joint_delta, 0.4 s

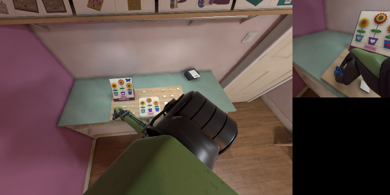R joints 10 -3 53 -16 38, 545 -103 25, 26 41 -87, 87 -49 3, 15, tips 17 26 124, 16 67 125, 7 44 67, -10 40 59. Torso joints 925. Base. Head -46 57. Camera 99 -50 867, 37 -39 -84, -72 -69 0

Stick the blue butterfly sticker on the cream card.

R491499521497498485t500505499i501494500m500501497r500502498 B500500500
